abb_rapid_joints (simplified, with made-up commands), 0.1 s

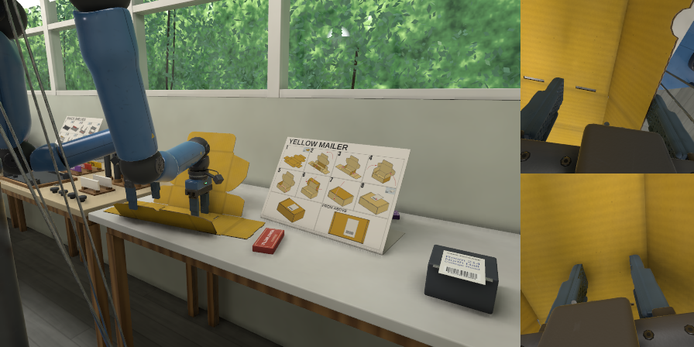R joints -20 9 85 0 -95 -80, 469 -73 15, 0 0 -100, 98 18 0, 50. L joints -34 -8 115 -2 -105 -47, 342 49 71, 6 1 -100, -99 -16 -6, 94. Torso joints 736. Base. Camera -317 -829 405, 82 53 -23, 55 -84 1
T_ROB_R: MoveAbsJ [-20.0,9.4,85.4,0.0,-94.7,-80.5], v10, fine, tool0;
T_ROB_R: g_MoveTo 49.7;
T_ROB_L: MoveAbsJ [-33.9,-7.7,114.8,-2.2,-104.7,-47.4], v10, fine, tool0;
T_ROB_L: g_MoveTo 94.0;
Set_torso [735.6];
Set_base [0.0,0.0,0.0];

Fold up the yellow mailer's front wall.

T_ROB_R: MoveAbsJ [-20.0,9.1,84.0,0.0,-93.3,-80.9], v80, fine, tool0;
T_ROB_R: g_MoveTo 50.0;
T_ROB_L: MoveAbsJ [-30.8,-3.8,112.4,-2.5,-105.9,-50.6], v200, fine, tool0;
T_ROB_L: g_MoveTo 93.7;
Set_base [0.1,-0.1,0.0];
